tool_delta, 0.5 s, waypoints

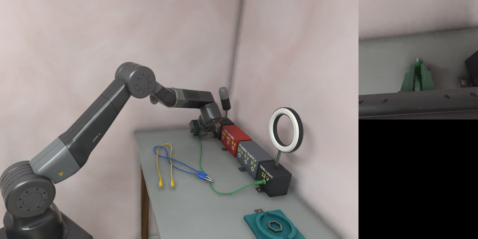R 114 537 1127, -18 71 68, 97 1 25, 11. Base. Camera 1373, 2 39 92, 100 -6 0

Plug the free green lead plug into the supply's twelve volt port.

R512500453486500514489 B500500500
